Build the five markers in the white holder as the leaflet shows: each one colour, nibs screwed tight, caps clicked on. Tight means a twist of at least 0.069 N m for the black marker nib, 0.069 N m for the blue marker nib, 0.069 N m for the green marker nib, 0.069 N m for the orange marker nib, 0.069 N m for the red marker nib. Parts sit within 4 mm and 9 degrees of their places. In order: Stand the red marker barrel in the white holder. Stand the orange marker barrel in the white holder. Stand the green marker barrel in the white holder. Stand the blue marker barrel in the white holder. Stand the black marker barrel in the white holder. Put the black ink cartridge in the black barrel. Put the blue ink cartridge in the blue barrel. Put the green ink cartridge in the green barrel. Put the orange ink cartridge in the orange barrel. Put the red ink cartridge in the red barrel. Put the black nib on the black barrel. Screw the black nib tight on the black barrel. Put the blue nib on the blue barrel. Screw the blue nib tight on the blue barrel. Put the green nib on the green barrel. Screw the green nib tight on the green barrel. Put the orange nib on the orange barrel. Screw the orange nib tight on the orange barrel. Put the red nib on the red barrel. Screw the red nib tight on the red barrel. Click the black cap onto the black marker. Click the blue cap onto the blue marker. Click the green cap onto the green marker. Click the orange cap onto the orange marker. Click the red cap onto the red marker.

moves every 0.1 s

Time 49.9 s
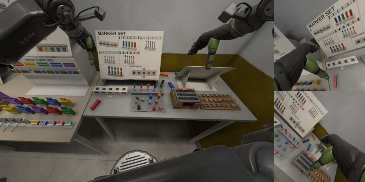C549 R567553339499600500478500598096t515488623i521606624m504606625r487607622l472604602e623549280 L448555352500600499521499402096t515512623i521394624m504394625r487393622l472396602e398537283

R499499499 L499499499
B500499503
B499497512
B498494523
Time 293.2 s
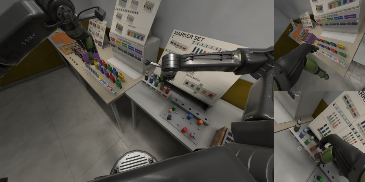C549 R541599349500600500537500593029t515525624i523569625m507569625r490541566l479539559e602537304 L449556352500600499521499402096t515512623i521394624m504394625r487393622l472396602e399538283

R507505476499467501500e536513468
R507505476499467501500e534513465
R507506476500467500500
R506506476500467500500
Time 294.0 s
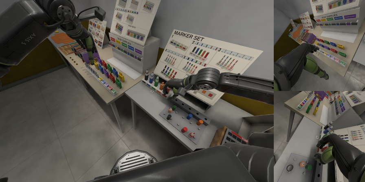C549 R547605328500600500440500580029t515525624i523569625m507569625r490541566l479539559e627550273 L448555352500600499521499402096t515512623i521394624m504394625r487393622l472396602e399538283

R507507476499466501500
R507507477499467500500
R506508479500470500500
R505508482500475500500
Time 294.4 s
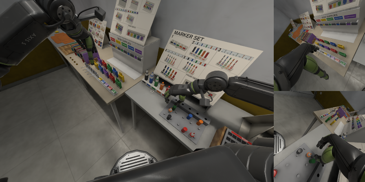C549 R550609319499600499410499544029t515525624i523569625m507569625r490541566l479539559e630554263 L448555352500600499521499402096t515512623i521394624m504394625r487393622l472396602e399538283

R504507487500482500500
R502505492500489500500
R500503495500494500500
R500501497
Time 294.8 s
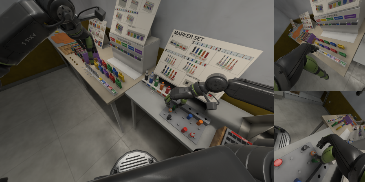C549 R551611316499600499405499530029t515525624i523569625m507569625r490541566l479539559e630554261 L448555352500600499521499402096t515512623i521394624m504394625r487393622l472396602e399538283

hold
hold
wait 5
R498498499500500499500
hold
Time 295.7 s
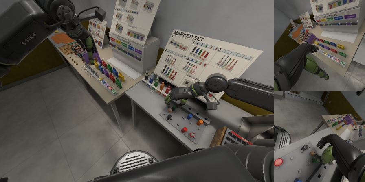C549 R551611316499600499405500530029t515525624i523569625m507569625r490541566l479539559e630554262 L448555352500600499521499402096t515512623i521394624m504394625r487393622l472396602e399538283

R499499499
hold
R500501499
R500512499
